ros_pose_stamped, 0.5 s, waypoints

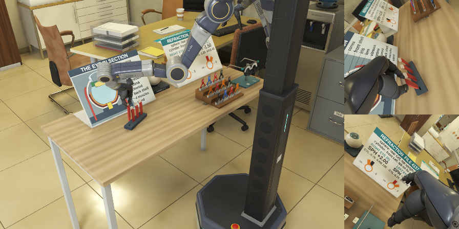R 349 -347 348, 0 0 -100, 100 0 0, 96, tips 15 -12 123, 21 106 124, 4 106 125, -13 107 122, -28 104 102. L 445 403 136, 0 0 -100, -26 97 0, 5, tips 15 -32 125, 15 -61 126, 6 -45 64, -10 -41 58, -22 -41 52. Base. Camera -599 1264 891, 56 -64 -52, -76 -65 -2
right_pose: {position: {x: 0.3491, y: -0.3474, z: 0.3485}, orientation: {x: -0.707, y: -0.707, z: 0.001, w: 0.001}}
right_gripper: {position: 0.0960}
right_thumb: {thumb_x: 0.0149, thumb_y: -0.0120, thumb_z: 0.1231}
right_index: {index_x: 0.0211, index_y: 0.1056, index_z: 0.1242}
right_middle: {middle_x: 0.0039, middle_y: 0.1063, middle_z: 0.1253}
right_ring: {ring_x: -0.0125, ring_y: 0.1067, ring_z: 0.1216}
right_little: {little_x: -0.0282, little_y: 0.1044, little_z: 0.1022}
left_pose: {position: {x: 0.4452, y: 0.4025, z: 0.1364}, orientation: {x: 0.132, y: -0.991, z: -0.001, w: 0.001}}
left_gripper: {position: 0.0054}
left_thumb: {thumb_x: 0.0150, thumb_y: -0.0323, thumb_z: 0.1245}
left_index: {index_x: 0.0153, index_y: -0.0608, index_z: 0.1261}
left_middle: {middle_x: 0.0061, middle_y: -0.0447, middle_z: 0.0643}
left_ring: {ring_x: -0.0096, ring_y: -0.0414, ring_z: 0.0578}
left_little: {little_x: -0.0216, little_y: -0.0411, little_z: 0.0522}
base: {forward: 0.0000, left: 0.0000, turn_left: 0.000}

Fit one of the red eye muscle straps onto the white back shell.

right_pose: {position: {x: 0.3486, y: -0.3482, z: 0.3484}, orientation: {x: -0.707, y: -0.707, z: 0.000, w: 0.001}}
left_pose: {position: {x: 0.4204, y: 0.3200, z: 0.1984}, orientation: {x: 0.329, y: -0.944, z: 0.001, w: 0.000}}
left_gripper: {position: 0.0000}
left_thumb: {thumb_x: 0.0159, thumb_y: -0.0405, thumb_z: 0.1224}
left_index: {index_x: 0.0164, index_y: -0.0525, index_z: 0.1239}
left_middle: {middle_x: 0.0061, middle_y: -0.0447, middle_z: 0.0641}
left_ring: {ring_x: -0.0097, ring_y: -0.0412, ring_z: 0.0581}
left_little: {little_x: -0.0210, little_y: -0.0406, little_z: 0.0525}
base: {forward: -0.0002, left: 0.0002, turn_left: 0.000}
